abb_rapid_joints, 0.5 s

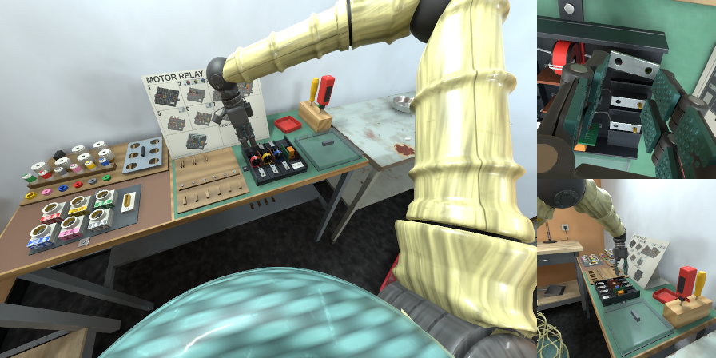R joints 127 24 56 104 -64 -81 -23, 693 -68 81, -1 -24 -97, 100 -3 -1, 41. Torso joints 435. Camera 127 -18 482, 66 -15 -74, -22 -98 0
MoveAbsJ [127.5,24.2,56.3,104.4,-64.3,-81.4,-23.1], vmax, fine, tool0;
g_MoveTo 40.7;
Set_torso [434.8];

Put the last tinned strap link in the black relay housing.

MoveAbsJ [126.7,26.6,56.5,106.1,-68.8,-80.5,-32.2], vmax, fine, tool0;
g_MoveTo 31.0;
